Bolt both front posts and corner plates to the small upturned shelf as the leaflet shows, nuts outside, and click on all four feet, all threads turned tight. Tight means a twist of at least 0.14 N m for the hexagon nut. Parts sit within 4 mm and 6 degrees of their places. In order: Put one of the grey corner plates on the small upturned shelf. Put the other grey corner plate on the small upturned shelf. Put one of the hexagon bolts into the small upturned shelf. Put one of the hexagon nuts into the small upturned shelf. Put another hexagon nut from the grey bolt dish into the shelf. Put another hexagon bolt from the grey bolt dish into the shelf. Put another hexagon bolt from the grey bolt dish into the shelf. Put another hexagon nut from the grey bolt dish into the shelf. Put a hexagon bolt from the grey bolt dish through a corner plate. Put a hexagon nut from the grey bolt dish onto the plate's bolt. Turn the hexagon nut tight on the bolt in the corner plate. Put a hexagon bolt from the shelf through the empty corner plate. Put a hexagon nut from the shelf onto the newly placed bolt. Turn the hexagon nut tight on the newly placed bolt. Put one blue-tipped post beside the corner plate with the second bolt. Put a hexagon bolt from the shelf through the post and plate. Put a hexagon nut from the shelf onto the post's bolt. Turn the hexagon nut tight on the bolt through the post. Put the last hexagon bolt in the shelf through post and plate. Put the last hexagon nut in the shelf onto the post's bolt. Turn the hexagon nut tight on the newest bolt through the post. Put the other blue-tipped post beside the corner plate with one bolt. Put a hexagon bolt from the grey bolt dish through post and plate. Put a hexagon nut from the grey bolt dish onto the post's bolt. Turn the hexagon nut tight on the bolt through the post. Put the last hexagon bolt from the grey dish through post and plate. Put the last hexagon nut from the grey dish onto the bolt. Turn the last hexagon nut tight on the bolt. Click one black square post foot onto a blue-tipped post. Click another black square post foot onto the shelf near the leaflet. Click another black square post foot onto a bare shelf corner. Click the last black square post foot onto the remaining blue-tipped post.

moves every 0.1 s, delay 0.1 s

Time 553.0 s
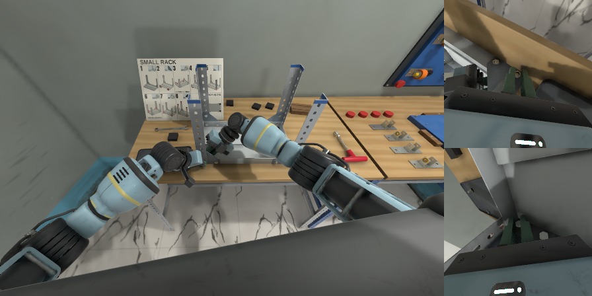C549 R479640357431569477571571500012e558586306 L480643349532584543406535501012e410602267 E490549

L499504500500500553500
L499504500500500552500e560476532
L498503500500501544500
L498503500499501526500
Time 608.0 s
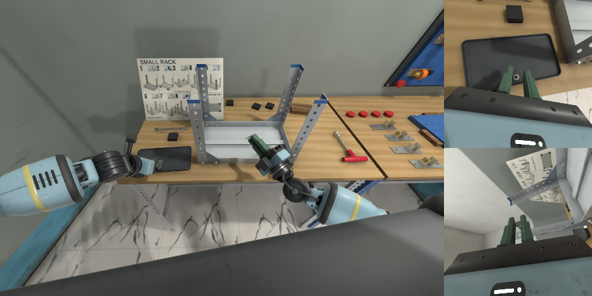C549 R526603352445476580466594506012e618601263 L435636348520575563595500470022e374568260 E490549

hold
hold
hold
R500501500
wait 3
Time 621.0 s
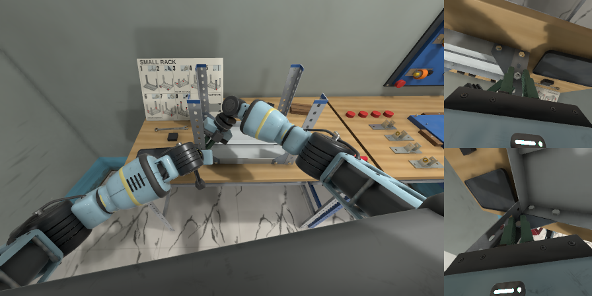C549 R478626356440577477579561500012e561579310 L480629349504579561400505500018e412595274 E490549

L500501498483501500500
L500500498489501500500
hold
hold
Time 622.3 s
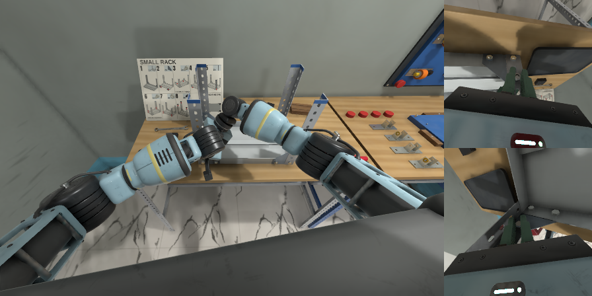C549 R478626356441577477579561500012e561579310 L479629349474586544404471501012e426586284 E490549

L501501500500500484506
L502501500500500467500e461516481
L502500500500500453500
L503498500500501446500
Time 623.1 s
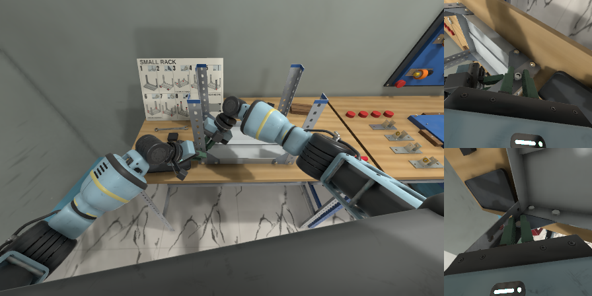C549 R478626356440577477579561500012e562579309 L481629349558569543423564501018e405601265 E490549

L500499500
hold
hold
hold
L501502499499501517482
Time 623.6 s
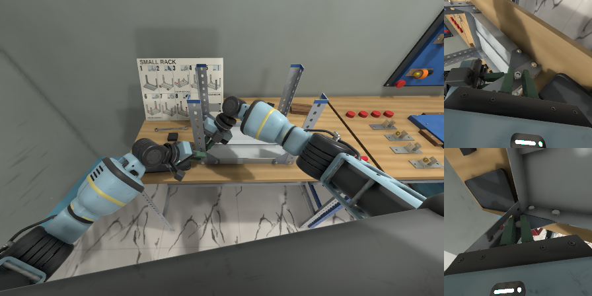C549 R478626356440577477579561500012e561579309 L481629349561567544426567501018e403602262 E490549

L501504498499501535500
L499504499500500548500
L498504499500500553500
R499499500 L497502499500500551500
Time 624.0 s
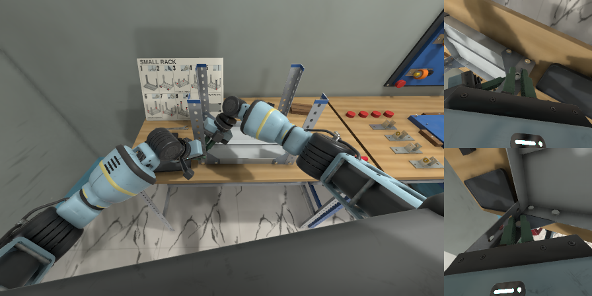C549 R479626356441577477579561500012e562579310 L480630349527586544404530501013e410595273 E490549

L497501499500500543500
L498501499499501525500
L500501499499501506510
L501502499499501484506e480505493
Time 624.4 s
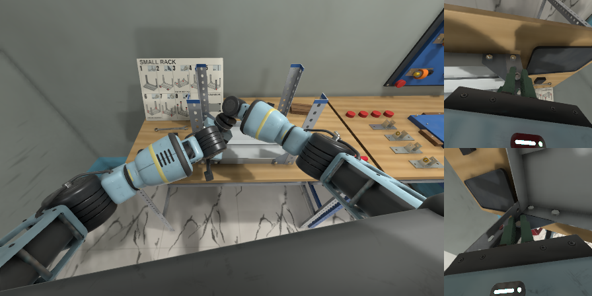C549 R478626356440577477579561500012e561579309 L479629349473586544405470500012e427585285 E490549

L502501500500500467500
L502500500500500453500
L504500499500500447500
L503498500500500449500e463529457
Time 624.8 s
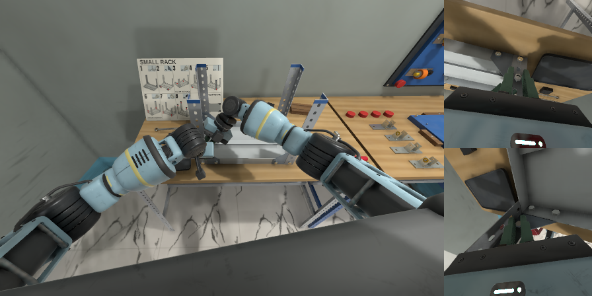C549 R478626356440577477579562500012e561579310 L480630349511589543401512501019e414592277 E490549

L502497501501500457500
L499497501501500474500
L500500500500500493482
L500501500500500515500
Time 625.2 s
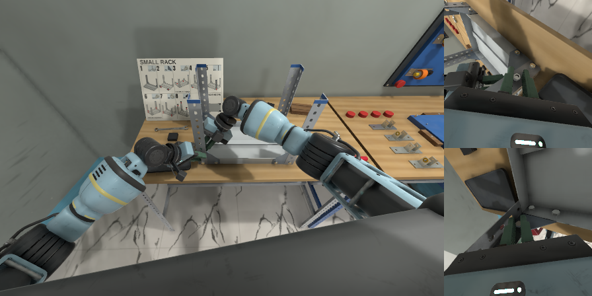C549 R479626356440577477579561500012e561579310 L481630349559568543425566501018e404602263 E490549

L500503499500500533500
L499503499500501547500
L498503500500501553500
L497502500500500551500
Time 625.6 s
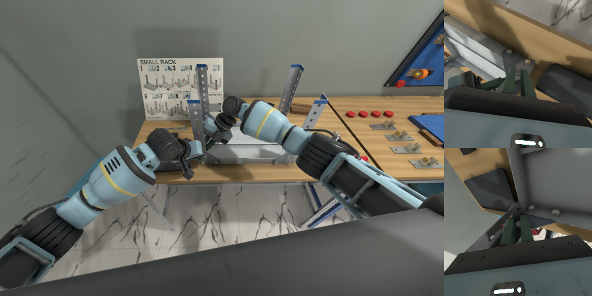C549 R479626356441577477579561500012e561579310 L480630349527586544405530501012e410595273 E490549

L497500500500500543500e547474529
L498499500500500526500
L499500500500500507510
L501501499500501485506
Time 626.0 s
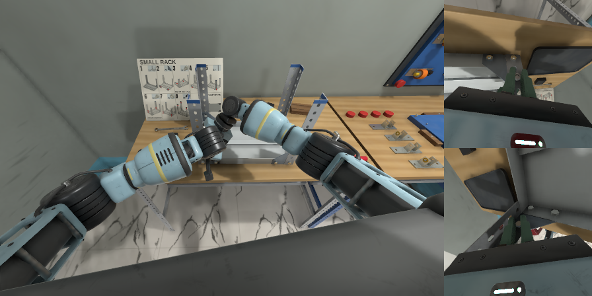C549 R478626356440577477579561500012e561579310 L479629349474586544404470500012e427585285 E490549

L502501499500501467500
L503500500500500453500
L504499500499500447500e452530459
L503498500500500449500e462528458
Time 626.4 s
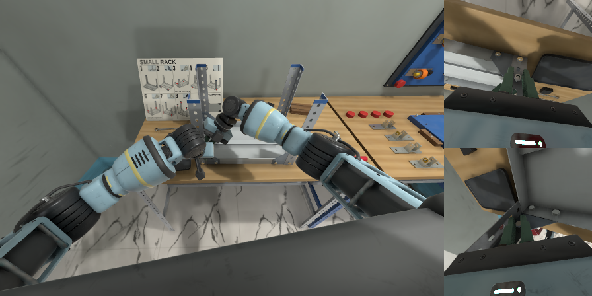C549 R478626356440577477579562500012e561579310 L480630349511589544401512501019e414592277 E490549

L502497501501500457500
L500498501501500474500
L500500501501500493482
L500501500500500515500
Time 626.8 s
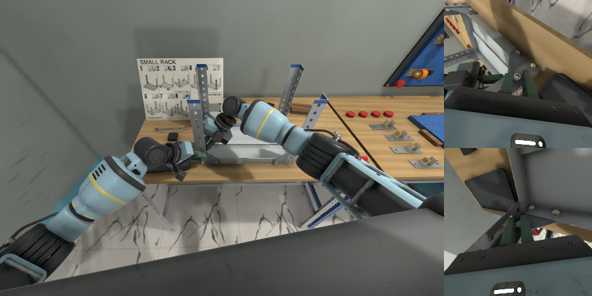C549 R479626356440577477579561500012e561579310 L481629349560568543425566501018e403602263 E490549

L500503499499500533500
L499503499499500547500
L498503499500501554500
L497502499500501552500
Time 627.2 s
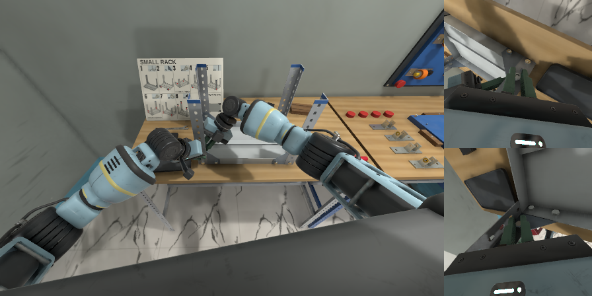C549 R479626356441577477579561500012e561579310 L480630349528586543405530501012e410595273 E490549

L497500500500500543500
L498500500500500526500
L499500499500500507510e507494505
L501501499500501485506
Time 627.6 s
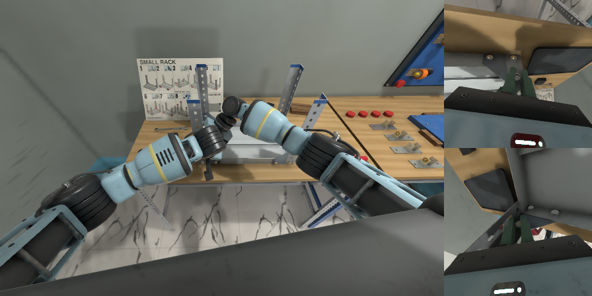C549 R479626356441577477579561500012e561579310 L479629349474586544404471500012e427585285 E490549

L501501500500501467500
L502500500500500453500
L503499500500500447500e453530458
L503498500500500449500
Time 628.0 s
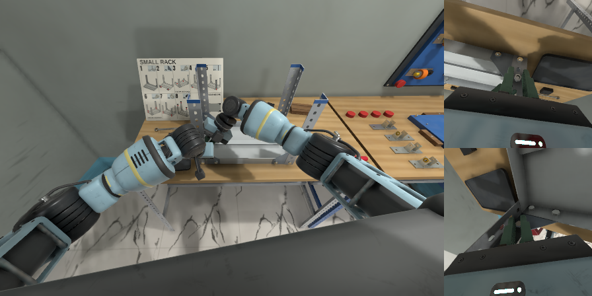C549 R478626356440577477579562500012e561579310 L480630349511589544401512501018e414592277 E490549

L502497501500500457500
L500499501501500475500
L500499501501500493482
L501501500500500515500
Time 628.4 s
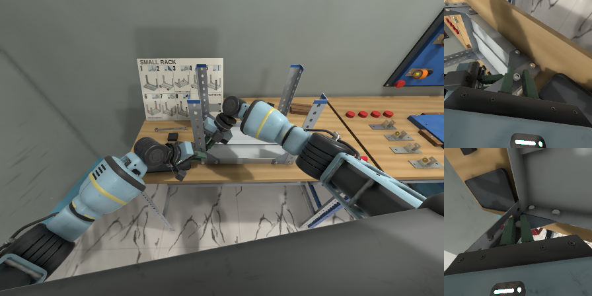C549 R479626356440577477579561500012e561579310 L481630349560568543425566501018e404602263 E490549

L500503499499500533500
L499503499500500547500
L498503499500500554500
L497502499500500551500e549468540
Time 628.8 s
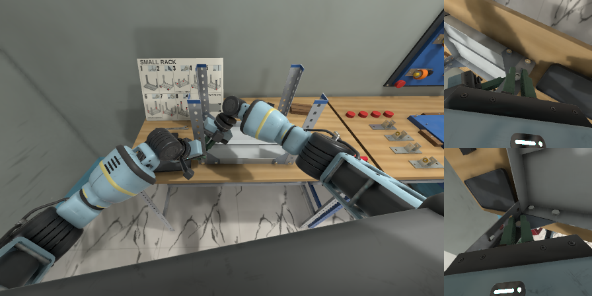C549 R479626356441577477579561500012e561579310 L480630349528586544405530501012e410595273 E490549

L497500499500501543500
L498500499500501526500
L500500499499500507510
L501501499499500485506
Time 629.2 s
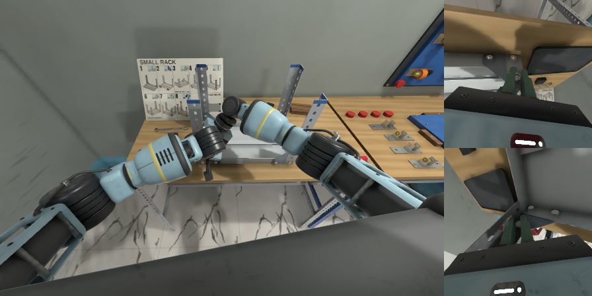C549 R478627356440577477579561500012e561579310 L479629349474586545404471500012e427585285 E490549

L502501500500500467500
L502501500500500453500e449526468
L503499500500501447500
L503497500501500449500
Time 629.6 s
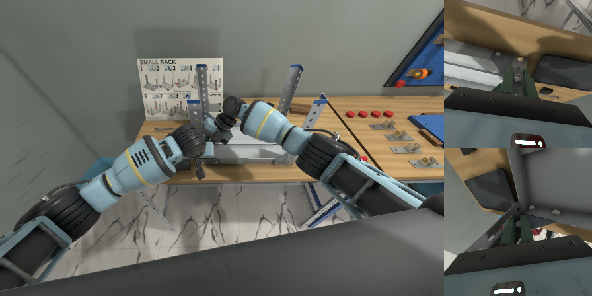C549 R478626356440577477579562500012e561579310 L480630349511589543401512501018e414591278 E490549

L502497500501500457500
L500498501501500474500
L500499501500500493482
L501501500500500515500
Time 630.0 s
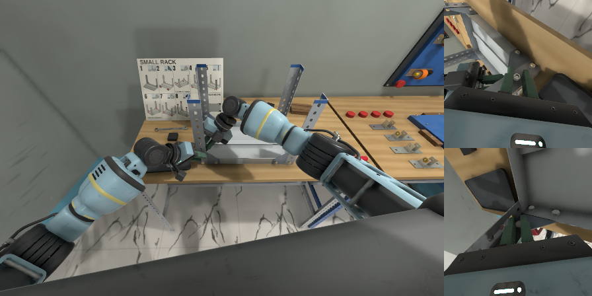C549 R479626356440577477579561500012e561579310 L481629349560567543425566501018e403602263 E490549

L500503499500500533500
L499503500500500547500
L498503500499500554500e542466546
L497502500500500552500
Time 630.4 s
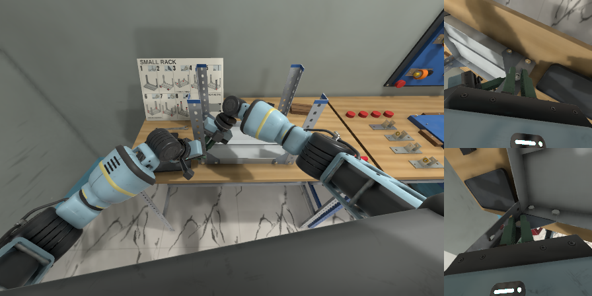C549 R479626356441577477579561500012e561579310 L481630349528586544405530501012e410595273 E490549

L497500500500501544500
L498499500500501526500
L499500500500500507510
L501501500500500485506
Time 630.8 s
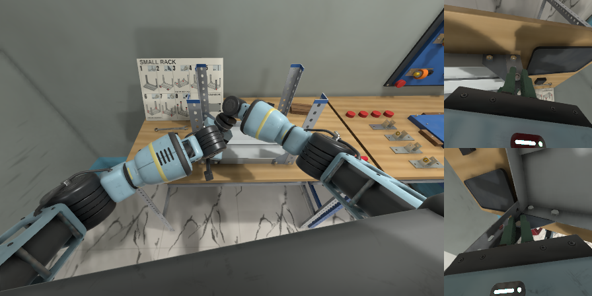C549 R479626356440577477579561500012e561579310 L479629349474586544404470500012e427584285 E490549

L503501499500501467500e461516481
L502500500500501453500
L503499500500500446500
L503498500500500449500
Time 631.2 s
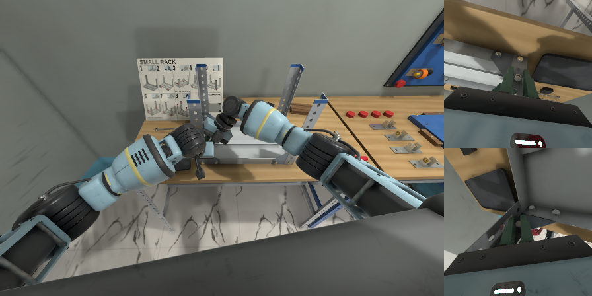C549 R478626356440577477579562500012e561579310 L480630349511589543401512501019e414591278 E490549

L502497500501500457500
L500498501501499475500e488513479
L499500501500499491500
hold
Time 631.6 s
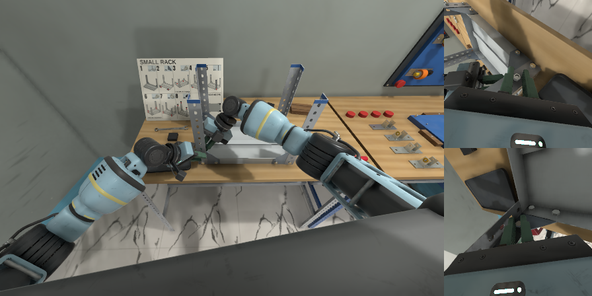C549 R479626356440577477579561500012e561579310 L481629349560568543425566500018e403601263 E490549

hold
hold
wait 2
L500501499500501517482
L499502500500501535500
